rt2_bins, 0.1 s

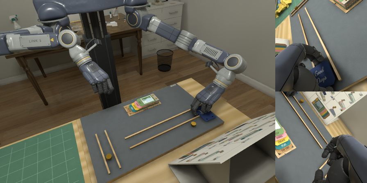R 405 -116 163, 0 0 -100, 91 42 0, 16, tips 17 25 106, 17 69 108, 7 44 74, -10 40 66, -21 39 59. L 591 269 33, 0 1 -100, 1 100 1, 59, tips 15 -10 124, 24 -84 126, 6 -83 125, -10 -40 66, -22 -39 59. Base. Camera 955 -198 571, -73 31 -61, 44 90 -6

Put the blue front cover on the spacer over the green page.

0 128 128 128 128 128 128 211 128 128 128 128 128 128 128 128 128 128 128 128 128 128 128 128 128 128 128 128 128 121 128 128 128 128 128 128 128 129 128 128 128 128 128 128 128 128 128 128
